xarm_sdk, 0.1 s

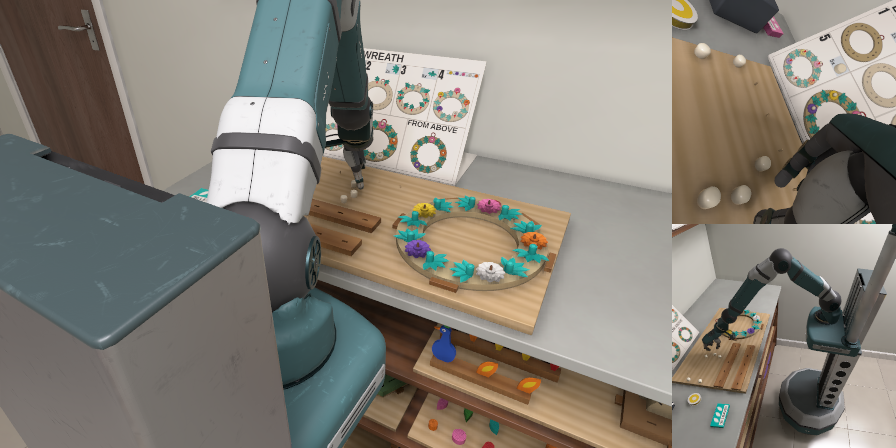R 644 232 68, 9 -14 -99, 84 55 0, 14, tips 15 26 125, 15 68 125, 7 43 75. Base. Camera -195 -259 595, 69 46 -56, 54 -84 -3
arm.set_servo_cartesian([644.1, 231.6, 68.0, -180.0, 9.3, 123.2])
arm.set_gripper_position(126)
arm.move_thumb(15.2, 26.2, 124.8)
arm.move_index(15.4, 67.7, 125.3)
arm.move_middle(6.6, 43.3, 74.6)
base.move(0.0, 0.0, 0.0)

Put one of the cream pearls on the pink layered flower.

arm.set_servo_cartesian([643.4, 233.3, 60.0, -179.9, 9.4, 123.7])
arm.set_gripper_position(122)
arm.move_thumb(15.3, 26.6, 124.0)
arm.move_index(15.3, 67.9, 125.3)
arm.move_middle(6.1, 43.3, 74.4)
